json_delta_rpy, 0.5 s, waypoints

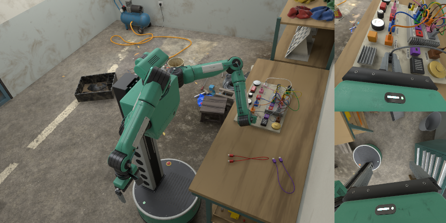R 259 -539 419, 0 0 -100, 0 -100 0, 110. L 528 452 61, -1 83 -56, 100 1 0, 11. Base. Camera 822 -963 1471, -42 60 -68, 87 48 -12

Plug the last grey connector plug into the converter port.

{"right": {"position": {"x": 3.1, "y": 2.6, "z": 0.9}, "rotation": {"roll": -0.1, "pitch": 0.1, "yaw": 0.0}}, "left": {"position": {"x": 0.5, "y": 1.9, "z": -0.5}, "rotation": {"roll": -1.0, "pitch": 0.5, "yaw": -0.5}, "grip": 0.22}, "base": {"forward": 0.1, "left": 0.0, "turn_left": 0.0}}
